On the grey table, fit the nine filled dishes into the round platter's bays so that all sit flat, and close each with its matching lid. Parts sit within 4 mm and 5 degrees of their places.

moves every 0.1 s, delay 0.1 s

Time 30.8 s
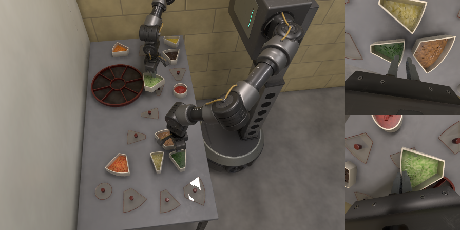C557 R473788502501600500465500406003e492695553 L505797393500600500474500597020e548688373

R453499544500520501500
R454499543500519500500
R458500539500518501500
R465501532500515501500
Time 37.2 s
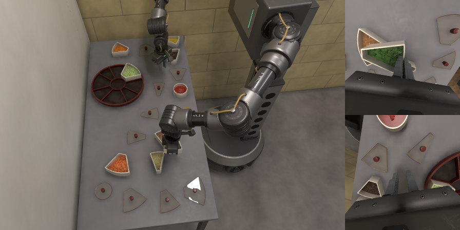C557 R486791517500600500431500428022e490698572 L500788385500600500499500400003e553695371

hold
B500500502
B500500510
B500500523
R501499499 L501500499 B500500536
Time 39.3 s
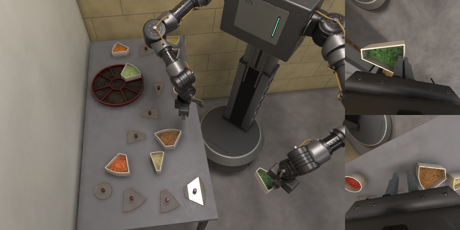C557 R514791434500600500494500400022e482698479 L610788343500600500565500424003e660695367

R498500502 B511500500
B523500498
B535500498
B546500499
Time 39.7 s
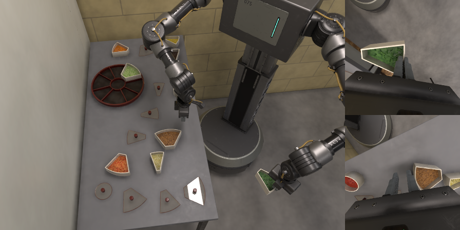C557 R512790431500600499495499400022e479698475 L609787340499600499565500424003e658695363

B554500499
B559500499
B562500499
B563500499
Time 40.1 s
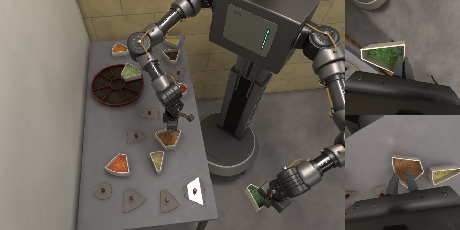C557 R498791413500600500495500400022e465698458 L594789322500600500564500424003e644695346

B560500498
B555500499
B548500499
B539500499
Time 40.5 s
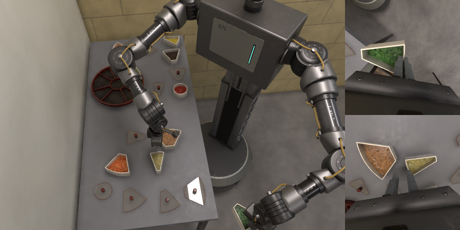C557 R481791393500600500494500400022e449698438 L577789302500600500564500423003e628695326

B527500499
B514500500
B505500499
B500500495
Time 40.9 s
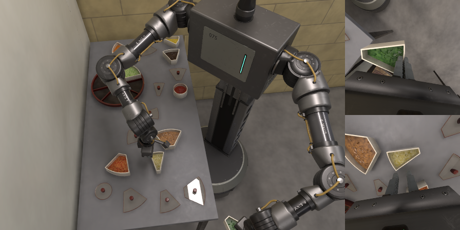C557 R473791383500600500494500400022e441698429 L569789292500600500564500423003e619695316

B499500487
B499500480
L497500499 B500500473
L497500500 B500500466
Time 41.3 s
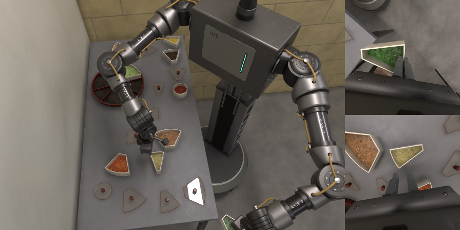C557 R472790387500600500491500400022e440698433 L564788293500600500561500421003e615695315

R499500501 B500500459
B500500454
R500499502 L500498501 B500500449
L499499501 B500500443
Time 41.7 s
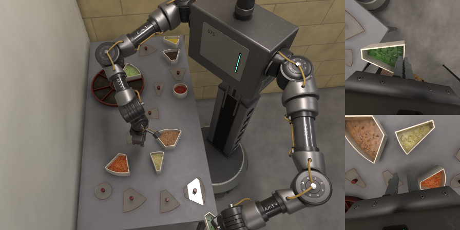C557 R463791399500600500479500402022e437698449 L544788295500600500552500415003e597695311

B500500437
B500500433
R500500501 L499499501 B500500428
R500500502 B500500426
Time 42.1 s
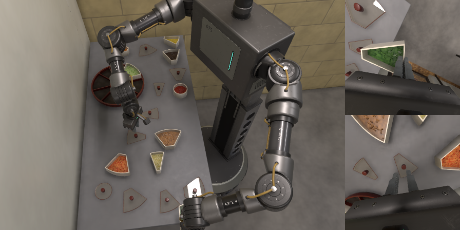C557 R453791420500600500462500408022e437698474 L513788303500600500535500406003e568695309

B500500423
B500500419
B500500416
B500500415
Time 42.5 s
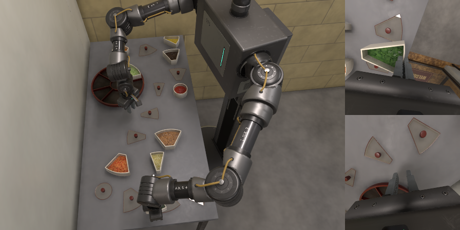C557 R446791449500600500442500419022e443698504 L478788320500600500513500401003e533695314

L500499501 B500500415
B500500415
B500500414
B500500414
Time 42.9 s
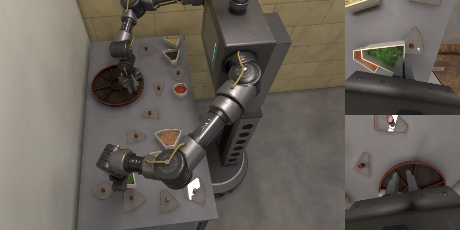C557 R447791481500600500423500436022e457698535 L445788349500600500488500401003e497695328

B500500416
B500500418
B500500419
B500500423
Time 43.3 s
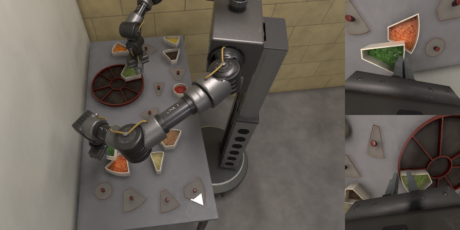C557 R455791512500600500410500457022e479698562 L420788384500600500463500407003e465695352

B500500425
B500500429
B500500434
B500500439
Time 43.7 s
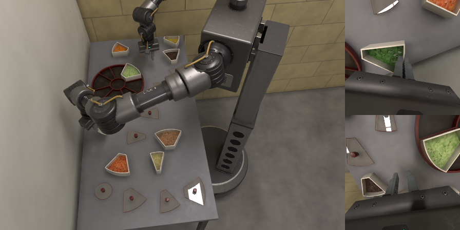C557 R469791536500600500402500478022e503698580 L407788420500600500444500417003e443695378

L501499499 B500500445
B500500449
R500499499 B500500455
L500500499 B500500462
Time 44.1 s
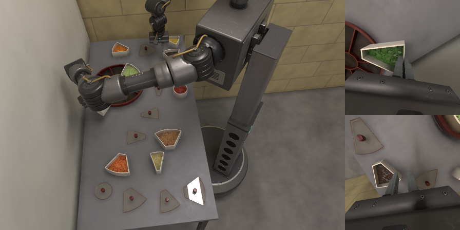C557 R483791553500600500400500495022e524698590 L402788448500600500431500428003e431695401

B500500469
R500500499 B500500475
L500499499 B500500481
R500500499 B500500489
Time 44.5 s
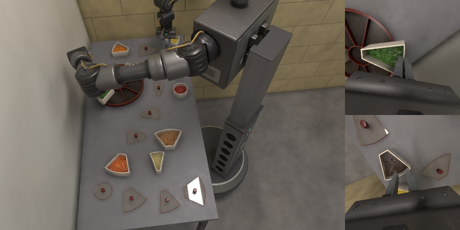C557 R492791561500600500400500505022e537698594 L401788465500600500424500435003e425696415

R499500499 L500499498
hold
hold
hold
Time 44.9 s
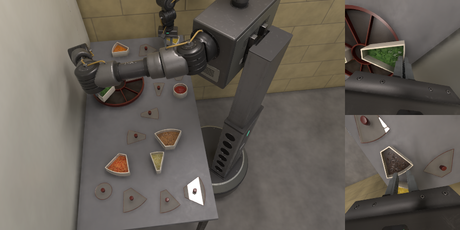C557 R494791562500600500400500507022e539698594 L401788468500600500422500437003e424695417

hold
hold
L498499504
L495499508500501500500
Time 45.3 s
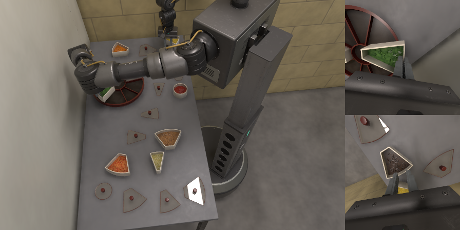C557 R493791562500600500400500507022e539698594 L401788468500600500422500437003e424695417

L490500516
L486500522500502500500
L484500527500502500500
L484501525500502500500
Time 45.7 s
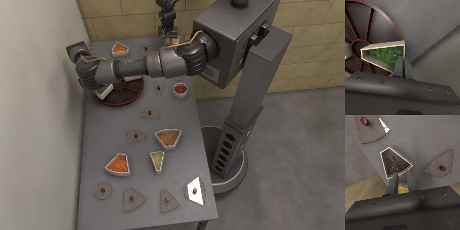C557 R493791562500600500400500507022e539698594 L397788473500600500422500438003e424696424

L489504518500502500500
L494506509
L498505502
hold
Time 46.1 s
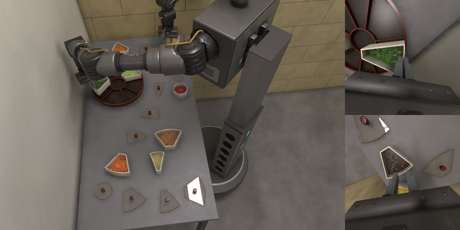C557 R493791562500600500400500507022e539698594 L392790481501600500420500440003e425697436

hold
hold
hold
hold
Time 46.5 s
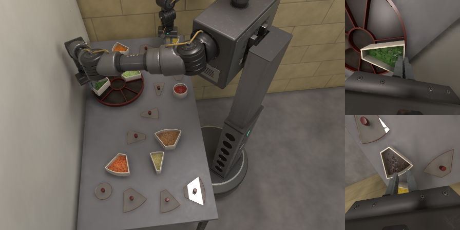C557 R493791562500600500400500507022e539698594 L392791480500600500420500440003e425697436

hold
L501499501
hold
hold
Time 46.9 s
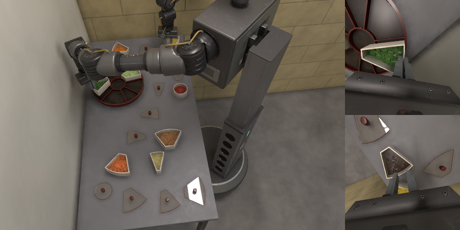C557 R493791562500600500400500507022e539698594 L392791481500600500420500440003e425697436

hold
L500505500
L499511499
L499520499
L499523500
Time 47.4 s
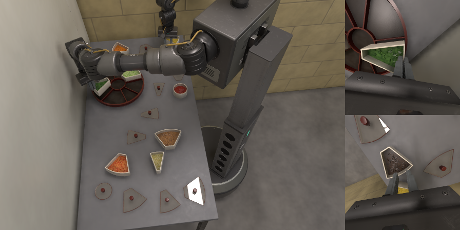C557 R493791562500600500400500507022e539698594 L392793481500600500420500440003e426699437

L500522500
L500518500
L500513500
L501510500
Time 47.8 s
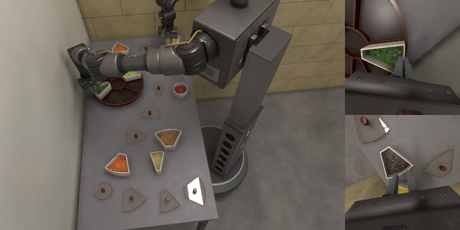C557 R493791562500600500400500507022e539698594 L392801481500600500420500440003e427704440

L500505500
hold
hold
hold
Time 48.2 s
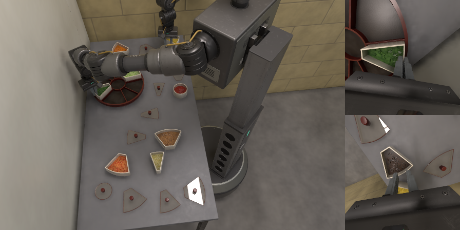C557 R494791562500600500400500507022e539698594 L392803481500600500420500440003e428705442

L501503500500500500511
hold
hold
hold
hold
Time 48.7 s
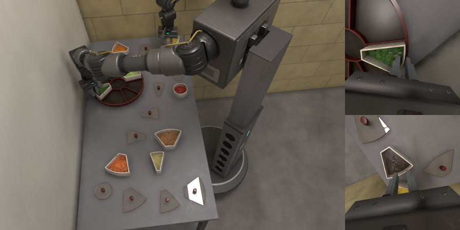C557 R493791562500600500400500507022e539698594 L392804481500600500420500440014e428706442

hold
L500496499500500500508
L500490500
L501481497
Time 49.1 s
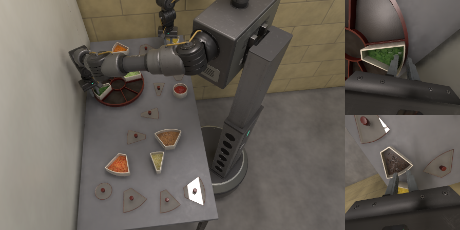C557 R493791562500600500400500507022e539698594 L392803481500600500420500440022e428706441

L503471492500499500500
L509471478500496500500e490480460
L517482461500492500500e493487444
L523494447500489500500e498495434
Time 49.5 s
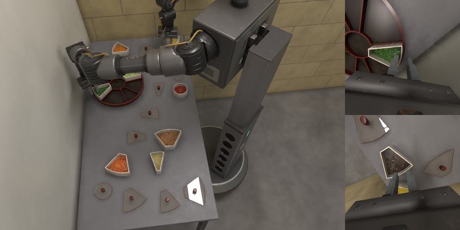C557 R493791562500600500400500507022e539698594 L394794475500600500422500437022e425700433

L525500441500488500500e504497431
L525500441500488499540
L525501442500489499540
L525500443500489499540
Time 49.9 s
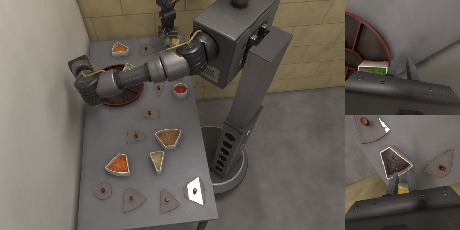C557 R493791562500600500400500507022e539698594 L404793453500600500433500426022e426698406

L526500442500488500540
L526500442500488500540
L525501441500488499540
L525500442501489499538
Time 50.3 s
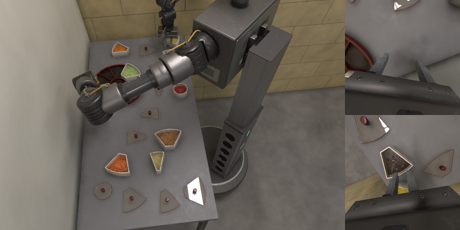C557 R493791562500600500400500507022e539698594 L414793430499600500446499416079e433695383

L525500443500489499500
L525499443500489500500
L525500442500488500500
L524500442500488500500
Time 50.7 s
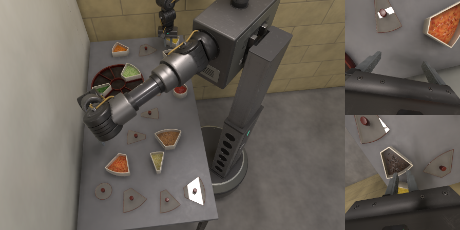C557 R493791562500600500400500507022e539698594 L424793407500600500460500409110e444689365

L525500442500488500500
L523501446500489500500
L521503452500491500500
L515506465500493500500
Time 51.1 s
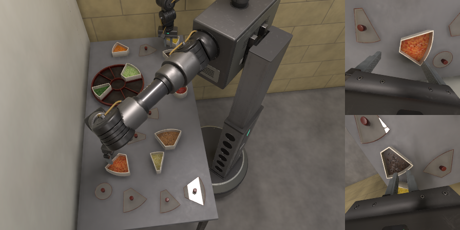C557 R493791562500600500400500507022e539698594 L434794385500600500475500403110e456679352

L509509479
L503509491
hold
L500502500
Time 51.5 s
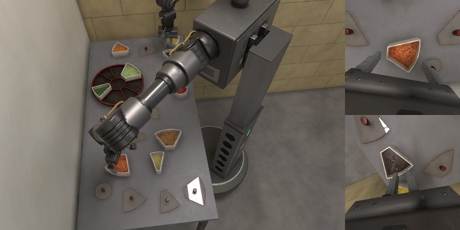C557 R493791562500600500400500507022e539698594 L437797377500600500479500402110e459676349

L501500501500499500500
hold
hold
hold
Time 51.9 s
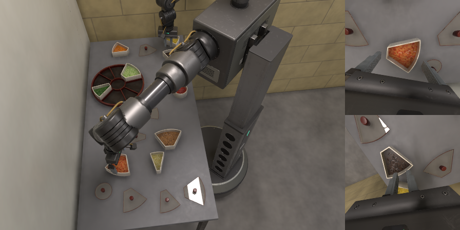C557 R494791562500600500400500507022e539698594 L437797377500600500480500402110e459676349

hold
L499500500
L499500500
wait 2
L499505500500501500500
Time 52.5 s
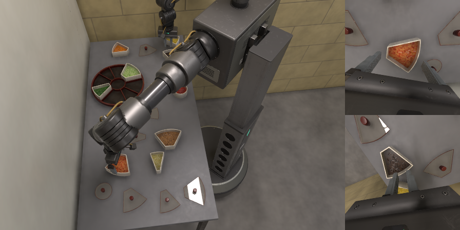C557 R493791562500600500400500507022e539698594 L437797377500600500480500402110e459676349

L499511500
L499519500
L499524500
L500522500
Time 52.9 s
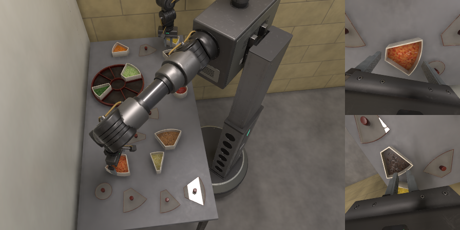C557 R493791562500600500400500507022e539698594 L436802377500600500479500402110e457679351

L500516500
hold
hold
hold
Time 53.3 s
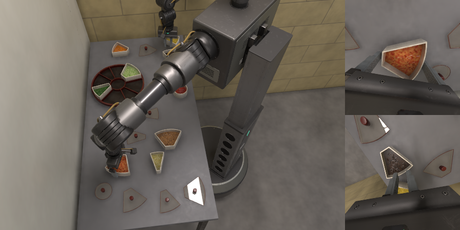C557 R493791562500600500400500507022e539698594 L436808377500600500479500402110e454683353

L500500500500500500460
L500500500500500500460
L500500500500500500460
L500500500500500500460
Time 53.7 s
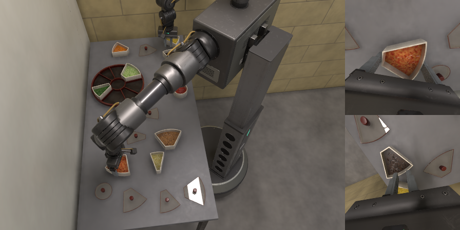C557 R493791562500600500400500507022e539698594 L436808377500600500479500402097e454683353

L500500500500500500490
L501500500500500500490
L501500500500500500490
hold
L500500500
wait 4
R500500500500496500497 L500494500
R501500501500491500500 L500486501
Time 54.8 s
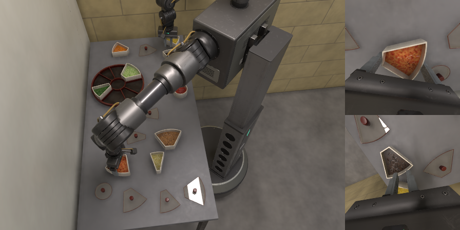C557 R493791562500600500400500507022e539698594 L436808377500600500479500402097e454683353

R502501502500482500500 L500472501
R503501504500474500500e500497501 L499462504500501500500e516480486
R503501504500467500500e500493502 L496459516500506500500
R503501505500465500500e501491503 L491465532500511500500
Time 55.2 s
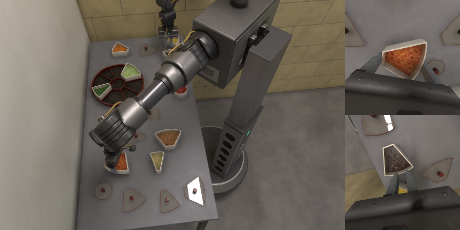C557 R494791563500600500401500484019e539697595 L436799378500600500479500402097e458678350

R502502505500463500500e500491502 L487479547500516499500
R502502505500462500500e500492502 L483492557500519499500
R502502505500462500500e500491502 L481499563500520500500
R503502505500463500500 L481500562500520500500
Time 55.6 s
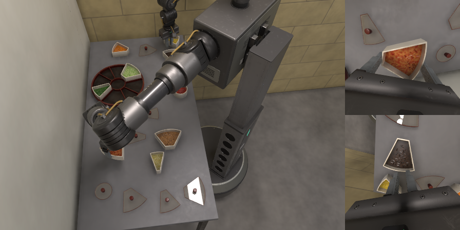C557 R495792564500600500421500439019e539694595 L431789394500600500460500408097e454680353

R503501505500463500500 L482499562500521500500
R503501504500462501500 L483499562500521500500
R503501504500462500500 L483499562500520501500
R504503504500463500500 L482500562500520501500
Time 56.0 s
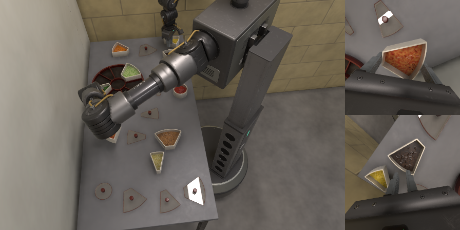C557 R496792566500600501461500408019e538691596 L424789418500600500436500423097e441689369

R503504504499465500500 L482500562500520500500e474512554
R503507504499469500500 L482499562500520500500
R502509504500478500500 L482498562500520500500
R501510502500487500500 L483499561500521500500
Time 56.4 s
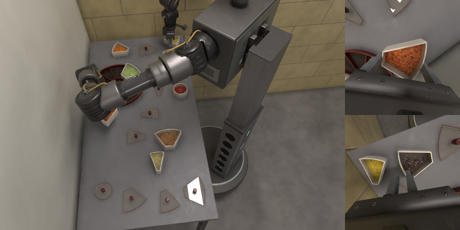C557 R497794568500600500509500400019e538689596 L416789443500600500417500444097e430695390

R501507500 L483499561500521501500
L482499561500520501500
L482499562500520501500
L483499561500520501500e498497567
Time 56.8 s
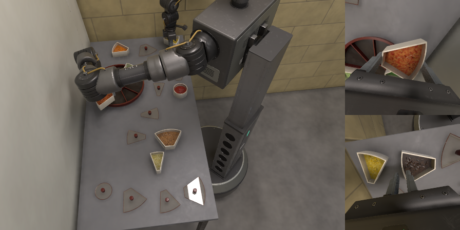C557 R497797568500600500520500402019e538690595 L409789467500600500405500470097e425698414

L483499561500520501500
L482499560501520501500
L484499555501518500500
L487501546500516500500
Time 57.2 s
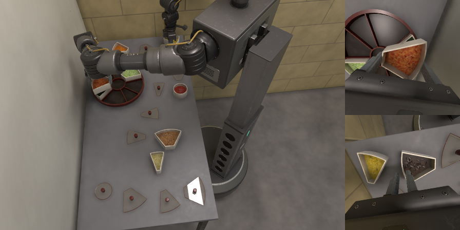C557 R497797568500600500520500402019e538690595 L402789491500600500400500497097e426697441

L491504531500510501500
L495507517500505501500
L498506505500502501500
hold
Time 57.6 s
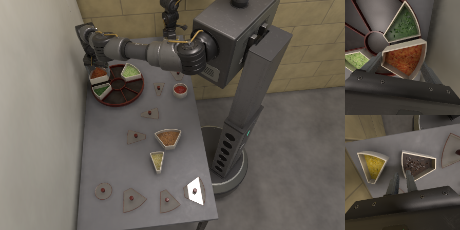C557 R497797569500600500520500402019e538690595 L398791505500600500401500513097e432698461

hold
R500500500
hold
L500499501
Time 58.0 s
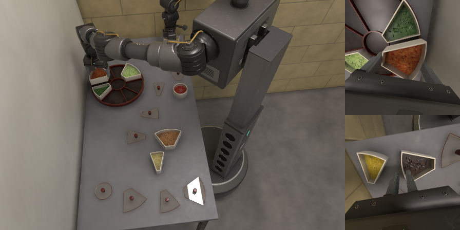C557 R497797568500600500520500402019e538690595 L397791505500600500401500514097e433698462

hold
R501499500
hold
hold
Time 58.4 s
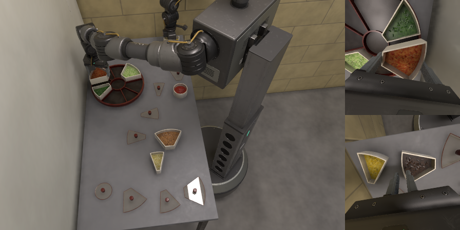C557 R497797568500600500520500402019e538691595 L397791506500600500401500514097e433698463

hold
R500505499 L500505499
R499510498 L499511498
R499518498 L499520499
R499523499 L499524500
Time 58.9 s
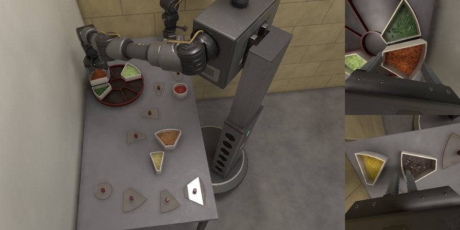C557 R497799568500600500520500402019e538692595 L397794505500600500401500514097e434700463

R500522499 L501524500
R501515500 L500517501
R501507500 L501513500
L500510500
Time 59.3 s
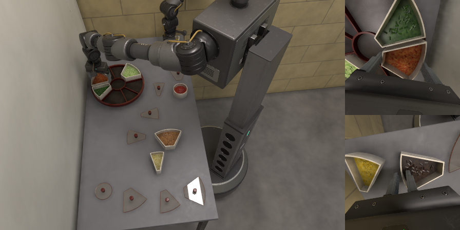C557 R497807568500600500520500402019e537698593 L397803505500600500401500514097e439706469

hold
R500500500
hold
R499501500500500500481
hold
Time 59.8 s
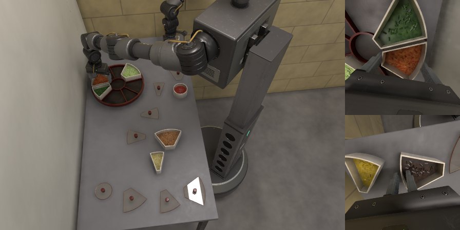C557 R497807568500600500520500402019e537698593 L397804505500600500401500514097e441708472

R500500500
hold
hold
hold
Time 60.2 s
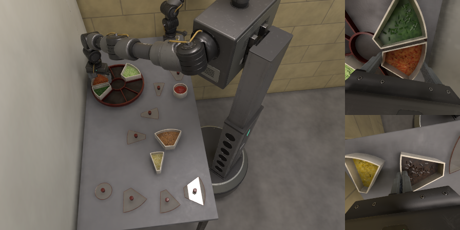C557 R497807568500600500520500402003e537698593 L397804505500600500401500514097e441708472

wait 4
R498500500
hold
hold
hold
L500503500500500500513
hold
